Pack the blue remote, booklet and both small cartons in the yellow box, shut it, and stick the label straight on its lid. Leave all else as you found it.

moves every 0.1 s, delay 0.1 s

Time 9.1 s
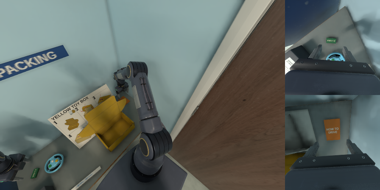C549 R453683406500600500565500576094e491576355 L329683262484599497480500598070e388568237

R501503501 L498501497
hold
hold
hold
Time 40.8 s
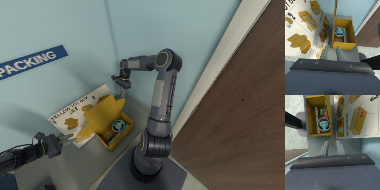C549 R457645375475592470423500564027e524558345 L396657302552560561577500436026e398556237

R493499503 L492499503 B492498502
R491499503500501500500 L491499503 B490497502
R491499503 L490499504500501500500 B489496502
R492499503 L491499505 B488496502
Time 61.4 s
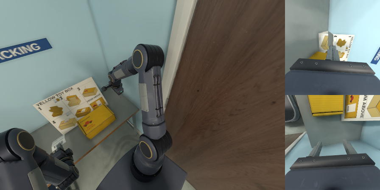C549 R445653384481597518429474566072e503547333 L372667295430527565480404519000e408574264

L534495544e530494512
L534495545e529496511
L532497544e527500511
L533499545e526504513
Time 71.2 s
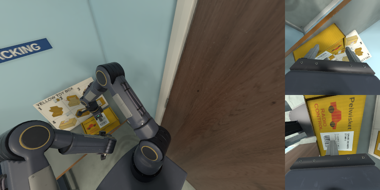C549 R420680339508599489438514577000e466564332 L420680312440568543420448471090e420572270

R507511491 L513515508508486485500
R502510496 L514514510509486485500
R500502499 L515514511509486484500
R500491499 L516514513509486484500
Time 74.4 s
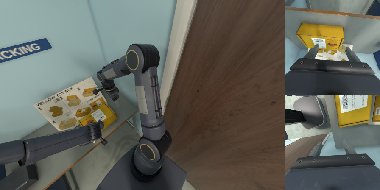C549 R450648358508599489438514577070e498545328 L418663317459582540430500428090e403562250

hold
hold
hold
hold
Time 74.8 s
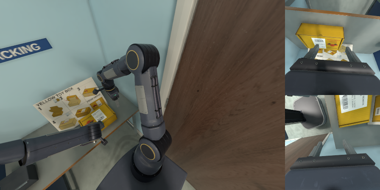C549 R450648358508599489438514577070e498545328 L418663317459582539430500428090e403562250

hold
hold
hold
hold
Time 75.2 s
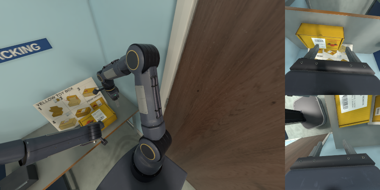C549 R450648358508599489438514577070e498545328 L418663317459582539430500428090e403562250

done
